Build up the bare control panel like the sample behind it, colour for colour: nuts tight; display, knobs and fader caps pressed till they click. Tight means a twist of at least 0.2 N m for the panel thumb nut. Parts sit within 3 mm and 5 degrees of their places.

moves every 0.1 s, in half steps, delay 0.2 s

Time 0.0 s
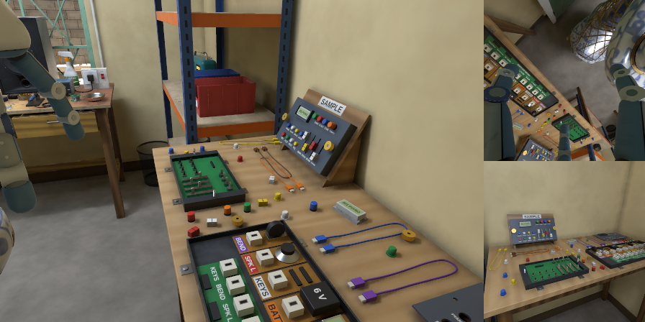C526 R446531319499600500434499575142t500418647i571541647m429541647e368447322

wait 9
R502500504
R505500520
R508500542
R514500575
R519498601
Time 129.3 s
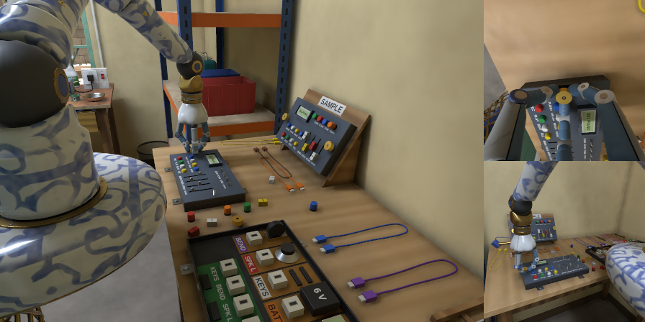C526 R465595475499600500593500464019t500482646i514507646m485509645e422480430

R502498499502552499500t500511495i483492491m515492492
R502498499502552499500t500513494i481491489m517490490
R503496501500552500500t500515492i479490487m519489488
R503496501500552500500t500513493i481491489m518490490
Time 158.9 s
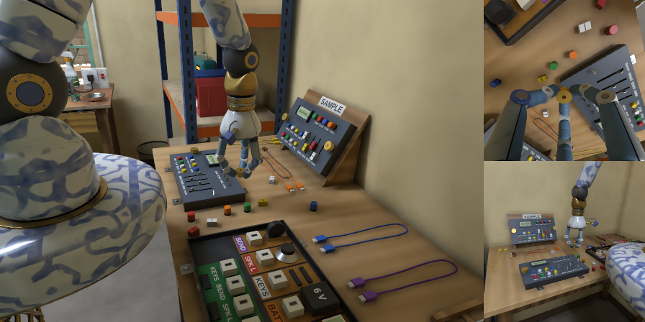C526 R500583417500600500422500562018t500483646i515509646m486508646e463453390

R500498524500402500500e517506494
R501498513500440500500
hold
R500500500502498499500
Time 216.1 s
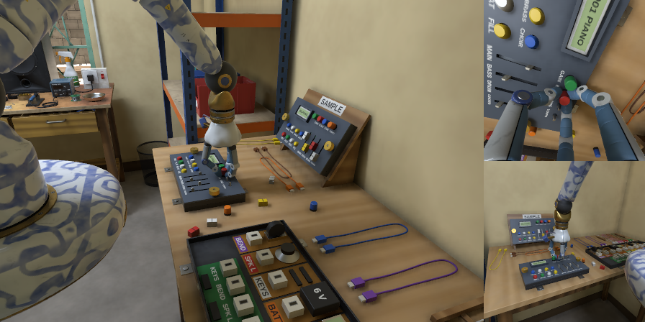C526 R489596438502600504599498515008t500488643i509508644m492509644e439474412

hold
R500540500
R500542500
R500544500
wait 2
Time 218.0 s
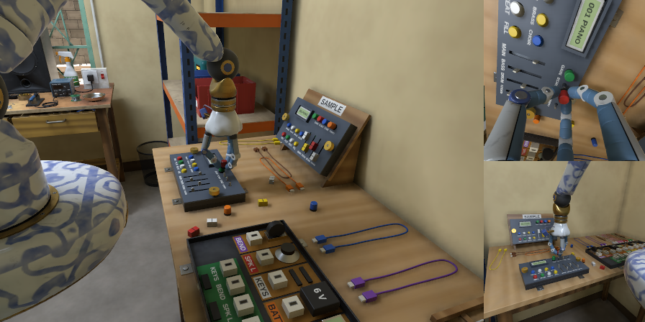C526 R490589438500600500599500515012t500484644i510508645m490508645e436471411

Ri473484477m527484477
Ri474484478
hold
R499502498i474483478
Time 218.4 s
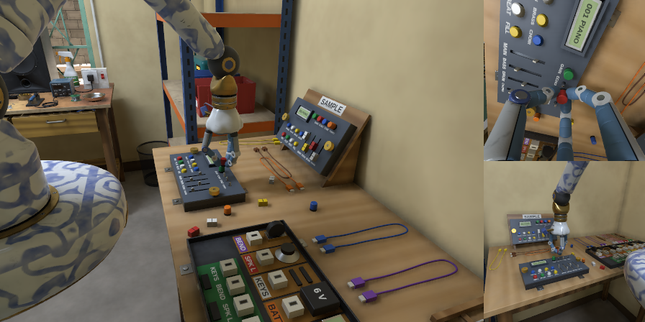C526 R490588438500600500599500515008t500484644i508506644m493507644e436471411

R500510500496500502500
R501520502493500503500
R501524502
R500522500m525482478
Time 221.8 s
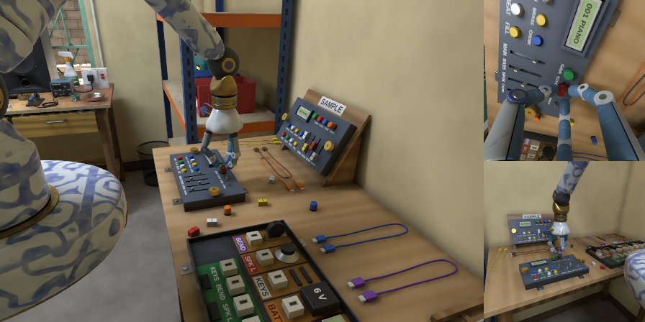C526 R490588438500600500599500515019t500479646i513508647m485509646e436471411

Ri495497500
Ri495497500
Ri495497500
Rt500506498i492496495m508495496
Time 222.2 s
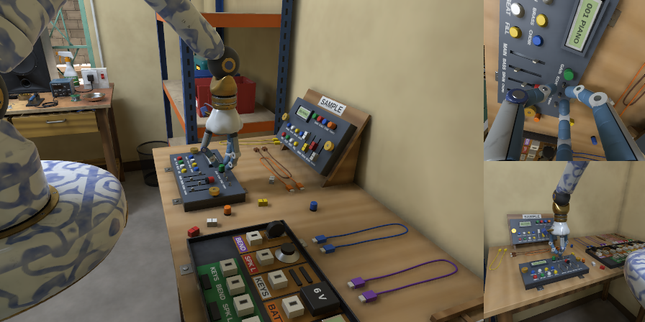C526 R490588438500600500599500515017t500478646i508504647m484509647e436471411

Rt500517492i480489484m522487487
Rt500503500i499500500m503498500
Rt500499503i503503504m500501503
Rt500499503m500501503
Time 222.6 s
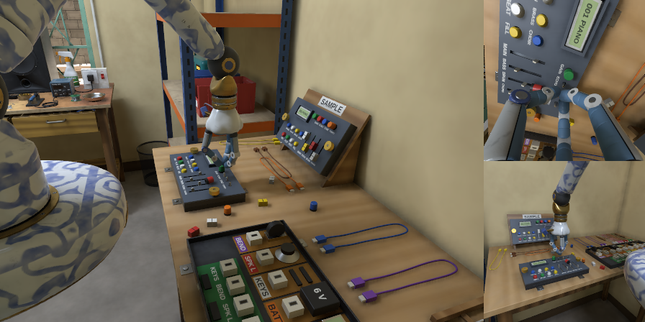C526 R490588438500600500599500515001t500487643i500498642m491504643e436471411

Rt500502501m503498500
Rt500505500m505497500
Rt500505500m505497500
Rt500505500m505497500
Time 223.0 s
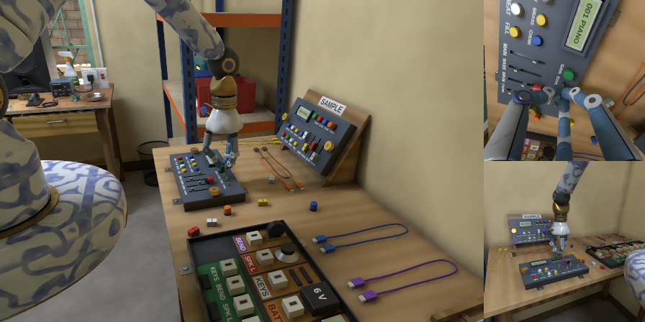C526 R490588438500600500599500515004t500485646i504502647m490506647e436471411

Rt500505500m505497499
Rt500506499
Rt500506499
Rt500504498i494497497m508496496
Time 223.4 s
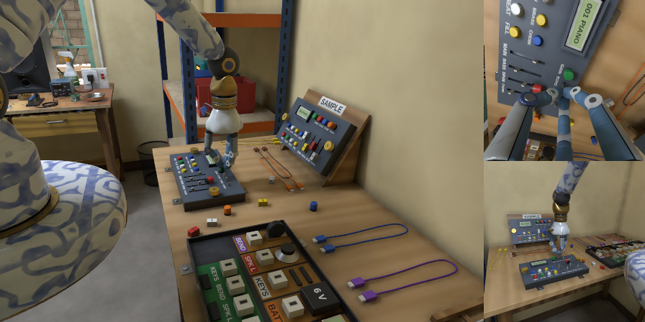C526 R490588438500600500599500515000t500490647i505503648m492504648e436471411

Rt500504497i494496496m509495495
hold
R497498499500504500500t500504498m508496496
R489498490500526500500t500500499i499500498m503499497
R480500480500550500500t500492500i508505499m494505499
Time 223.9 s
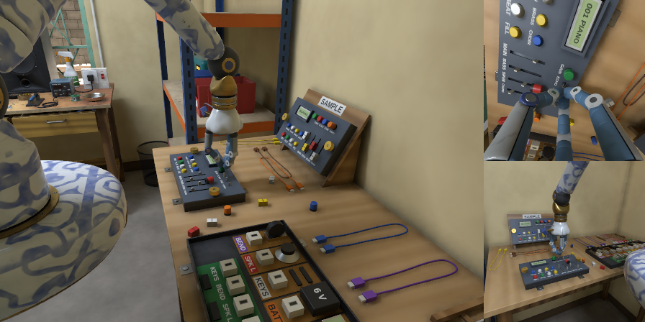C526 R490588438500600500599500514000t500491647i505503647m493503648e436471411

R473500473500560500500t500487500i514508500m488508499
R468498468500562500500t500488500i513508500m488508499e466488502
R468498468500562500500m491505500e466492502
R474500477500558500500e472496501
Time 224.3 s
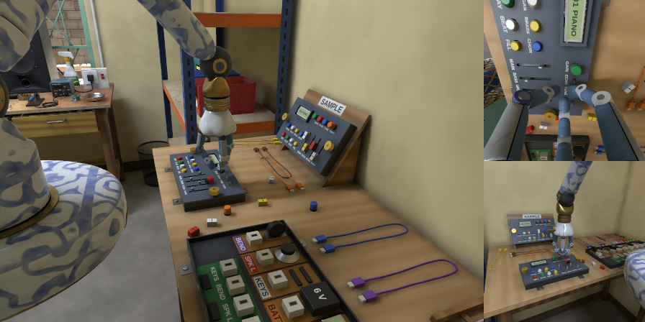C526 R485588433500600500598500478017t500482647i514508647m487508647e432469411

R487500486498536501500
hold
hold
hold
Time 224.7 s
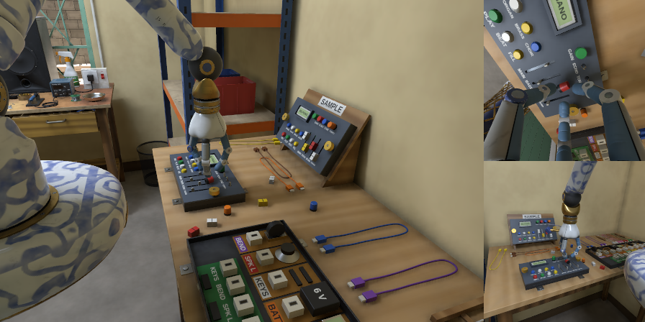C526 R481588429500600500584500446029t500477646i520511647m480511647e426468411

R499514498
R501528497
R501534497
R500532500
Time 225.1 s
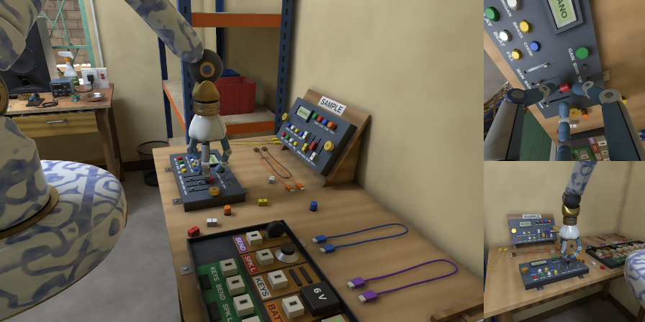C526 R480590429500600500585500447029t500477646i520511647m480511647e427469412

R500518500502500499500
hold
hold
Rt500502500i498499500m502499500
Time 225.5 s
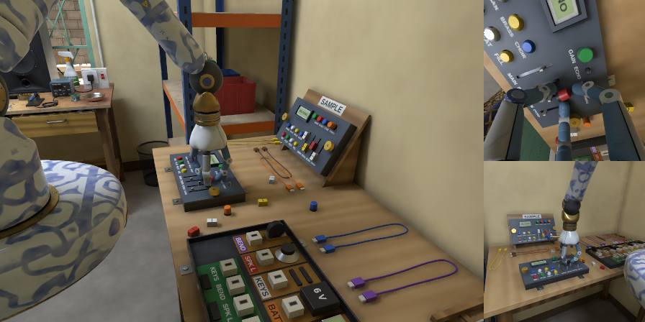C526 R481595429500600500585500447029t500477646i520511646m481511646e429472413

Rt500508500i493496500m507496500
Rt500511500i490494500m510494500
Rt500503499i496498499m504497499
Rt500505497i494496496m507495496
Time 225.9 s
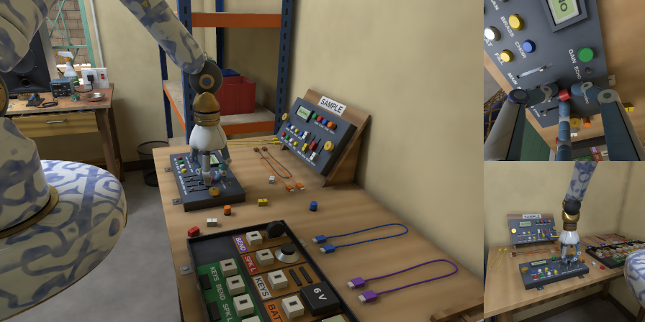C526 R481595429500600500585500447021t500482647i516510647m484510646e429471413

Rt500507495i491495494m510494493
Ri492496495
R500492500t500505498i495498498m507495497
R500482500t500503499i497499499m503495498
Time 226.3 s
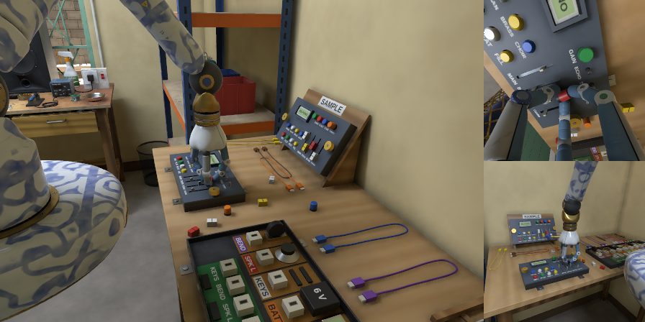C526 R481596429500600500585500447015t500484645i513507645m487509645e429472413

R500472500
R499468498t500504498
R499478498
hold
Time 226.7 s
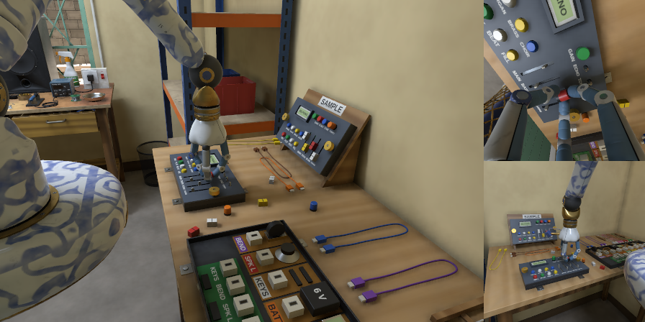C526 R481591429500600500585500447016t500483646i513507645m486508646e428470412

hold
hold
R520500500501508482500
R540500502503518462500
R556500503504520455500t500505498i497497499m505495497
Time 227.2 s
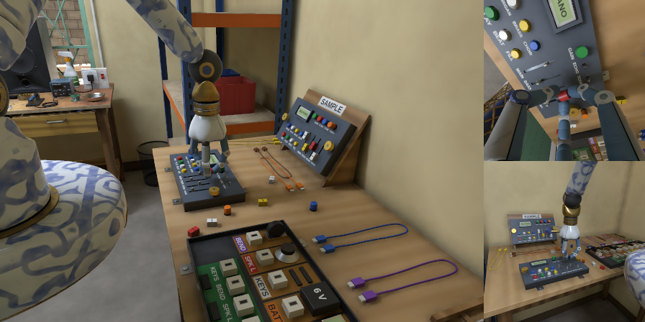C526 R481589428500600500585500447016t500484646i513508645m486508646e427468411

R569502502506520454500t500506497i496497498m506494496
R577502501509518452500t500507497i495496497m507493496
R577500501512518453500
R579500500515518454500m507493496
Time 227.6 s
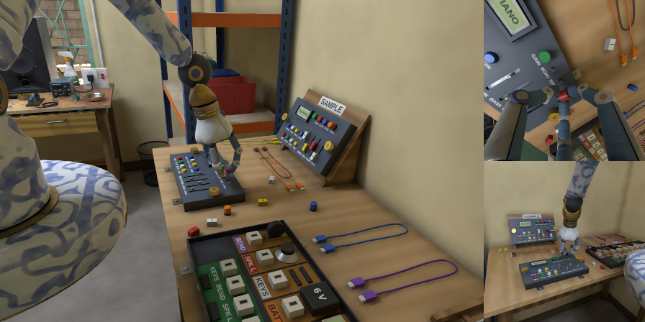C526 R493590429530595501573478436015t500484646i513507645m486508645e420471414

R579506500516516453500
R569522498518514452500
R555536500519512454500
R529544502514506472500
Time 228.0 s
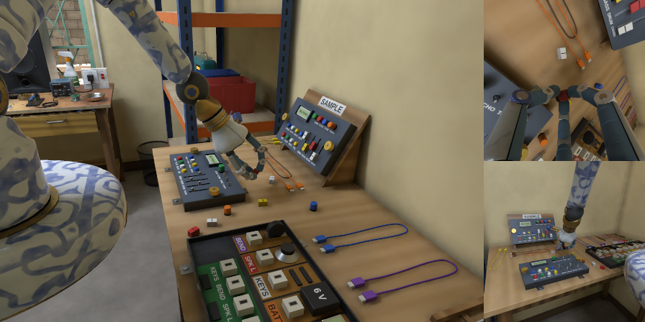C526 R511590429560580503554463424015t500484646i512507645m486507645e426475416

R508544503506502489500
R500528500t500506498i498498499m506494497
Rt500505498i500499500m504495497
R500502500
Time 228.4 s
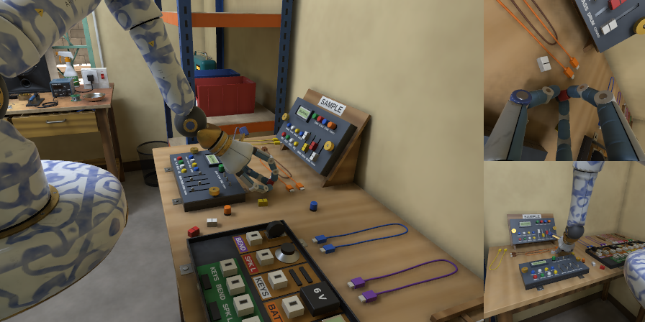C526 R519598429576565506541459418015t500484646i512507645m486507645e438484419

R500500500
R500500500
R501504502
R503508501
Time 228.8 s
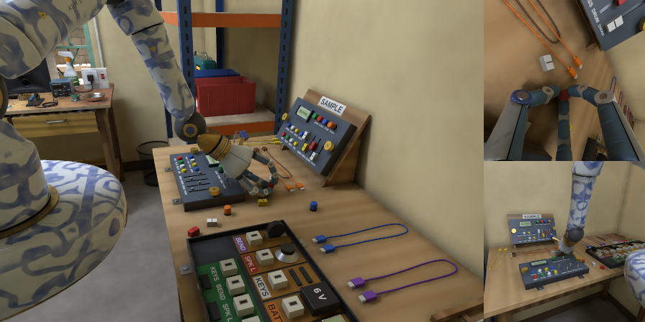C526 R519600429576564506540459418015t500483646i513507645m486507645e438485419

R503510501
R500510500
R500498500i497498499m506494497
Ri496497498m507493496
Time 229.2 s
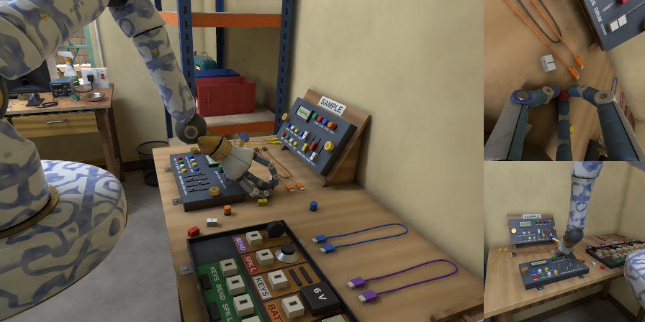C526 R519601429576564506541459418015t500484645i513507645m486508645e439486420

Rt500505497
Ri497498498m506494496
hold
hold
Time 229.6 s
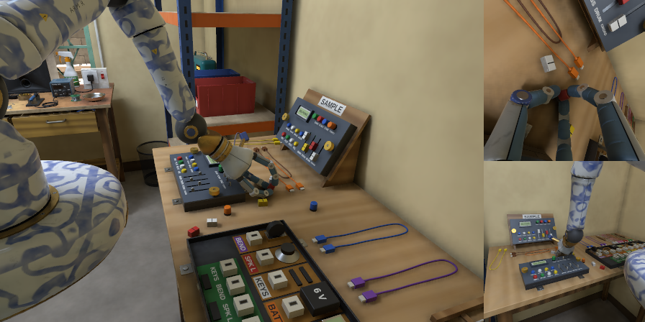C526 R519601429576564506541459418015t500484646i513507645m486507645e439486420

R500500500500498500500t500505498i498498499m505495497
Rt500502499i499499500m502498499
R501496497500498500500t500499500i501500500m499500500
R499492498
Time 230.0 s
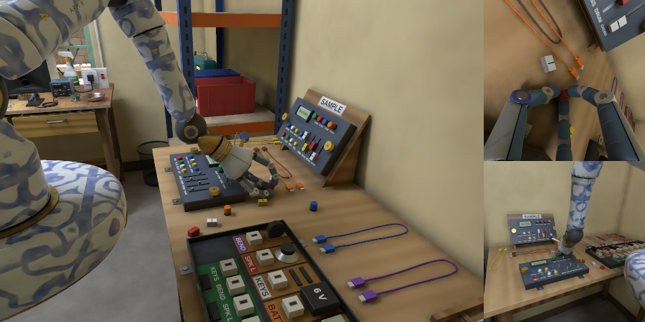C526 R519601429576564506541459418015t500484645i513507645m486507645e439486419

R496476500t500499500i501501500m499500500
R493460499500500504500t500499500i501501500m499500500
R495458498496502521500t500496500i504503500m496502500
R500466496493502543500t500489500i511507500m490506500
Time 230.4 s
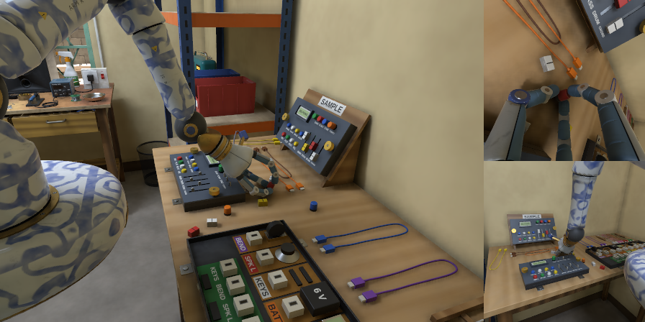C526 R519599429576564507542459419018t500482645i514507645m485508646e439484418

R508472499491500554500t500487501i513508501m488507501
R512476503493500558500m491506501e465528529
R515486509496500559500t500495501i506504501e517538519
R519504498494500560500m498502500
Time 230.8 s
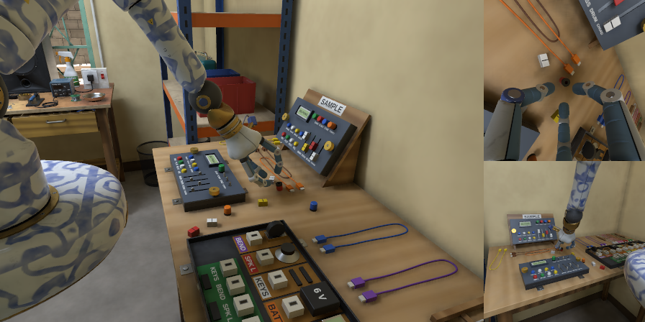C526 R519592428556583503551469420037t500472646i522513645m477513646e433477416

R516516497497500561500
R509520496497500556500
R504514494498500536500
hold
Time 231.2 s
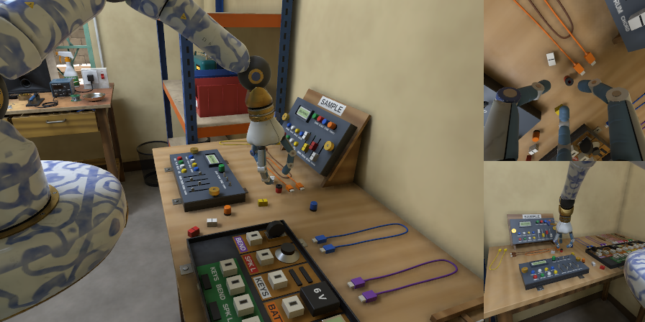C526 R521592430516599501560491421049t500468647i528516646m472516646e444485417

hold
R500500500
R502500499500502500500t500503500i498499500m502499500
R504502500500512500500t500509500i493496500m507496500
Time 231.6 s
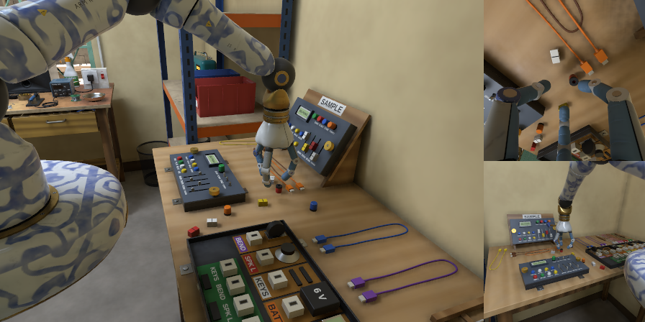C526 R520593429500600500561500421049t500467647i528516646m472516646e452489415

R509506500500524500500t500506500i495497500m505497500
R514508502500528500500t500504499i495497499m505497499
R518510501500528500500t500502500i499499500m501499500
R518512501500528500500t500505500i496498500m504498500
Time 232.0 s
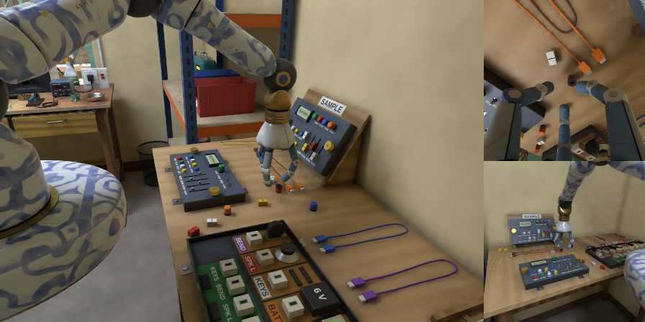C526 R521594429500600500553500415038t500474647i524514646m476514646e452491416

R514514502502526499500
R510518502502518499500i496498500m504498500
R504518500500508500500t500504499i496498499m504498499
R502516499t500499500i499499500m501499500
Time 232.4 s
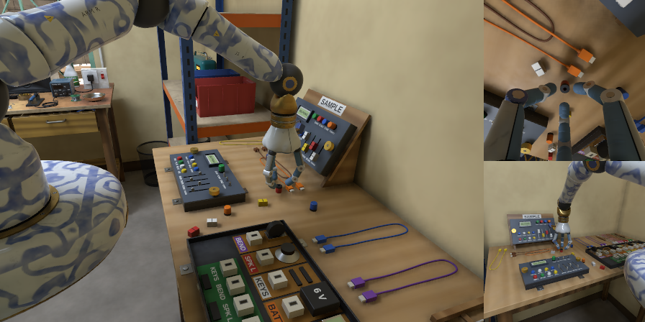C526 R525597430500600500534500406030t500478647i520512646m480512646e455495416

R500512500t500503499i497498499m503498499
R500506500t500506498i493496497m507496497
R500502500t500504501i497498501m503498501
Rt500502501
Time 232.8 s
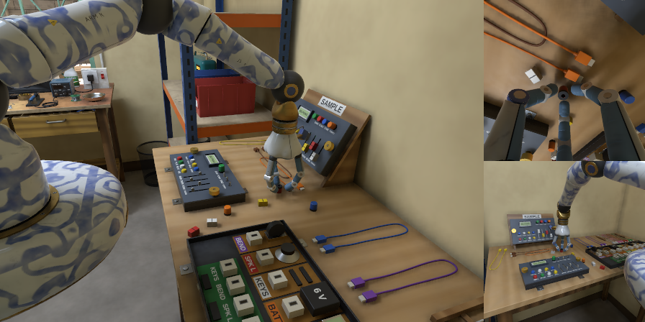C526 R526600430500600500531500405024t500480646i518510646m482510646e456498416

Rt500502501i499500502m501500502
Rt500505500i496498500m504498500
Ri495497500m505497500
Rt500501499i498499499m502499499
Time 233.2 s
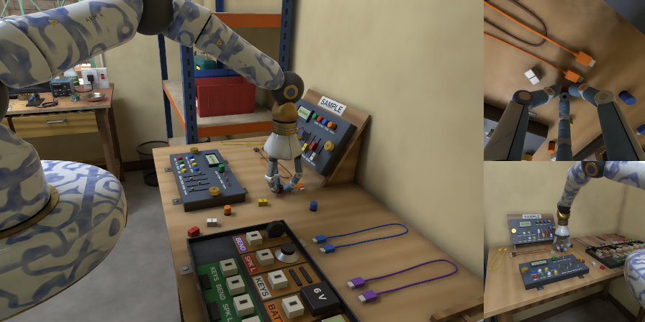C526 R526600430500600500531500405015t500485647i514508647m486508647e456498416

Rt500504497i493496496m507496496
Rt500509495i488493492m512493492
R500498500t500511495i486492492m514492492
R496488500501498493500t500510495m513493493
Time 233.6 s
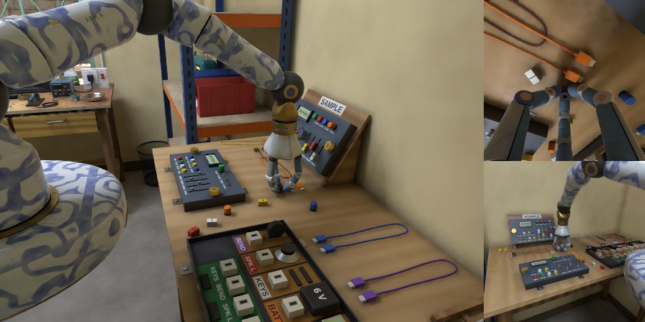C526 R526600430500600500531500405012t500487646i513507647m488507647e456498416

R491480500500496485500e460474514
R483484501500490470500m512494493e433466521
R477492502499486454500e412460524
R472498501499484448500
